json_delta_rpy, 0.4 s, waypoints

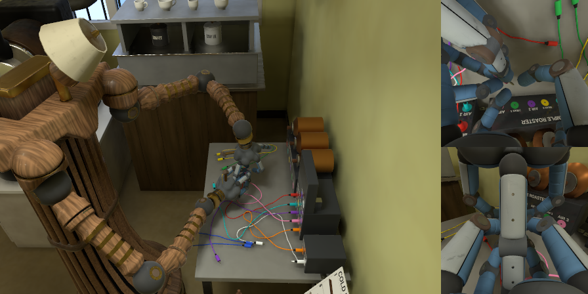R 595 350 130, 41 91 -4, 64 -31 -70, 8, tips 0 -16 178, 14 1 178, 0 12 178, -13 0 178. L 610 385 134, 9 20 -98, -91 41 0, 22, tips 0 21 163, 140 0 163, 0 -21 163, -145 0 158. Base. Camera 921 -841 1328, -27 72 -64, 95 32 -5

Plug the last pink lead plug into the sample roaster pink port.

{"right": {"position": {"x": 1.8, "y": 1.6, "z": -0.2}, "rotation": {"roll": 0.0, "pitch": 0.0, "yaw": -0.5}, "grip": 0.00, "thumb": {"thumb_x": 0.0, "thumb_y": 13.9, "thumb_z": -8.3}, "index": {"index_x": -21.1, "index_y": -0.5, "index_z": -13.5}, "middle": {"middle_x": 0.0, "middle_y": -20.0, "middle_z": -13.1}, "ring": {"ring_x": 20.6, "ring_y": 0.0, "ring_z": -13.2}}, "left": {"position": {"x": 21.6, "y": 46.5, "z": 24.4}, "rotation": {"roll": -0.3, "pitch": 0.2, "yaw": 0.1}, "thumb": {"thumb_x": 0.0, "thumb_y": 0.2, "thumb_z": 0.2}, "index": {"index_x": 8.9, "index_y": 0.0, "index_z": -8.2}, "middle": {"middle_x": 0.0, "middle_y": 0.6, "middle_z": 0.3}, "ring": {"ring_x": -0.2, "ring_y": 0.0, "ring_z": -0.3}}, "base": {"forward": 0.2, "left": 0.1, "turn_left": 0.0}}
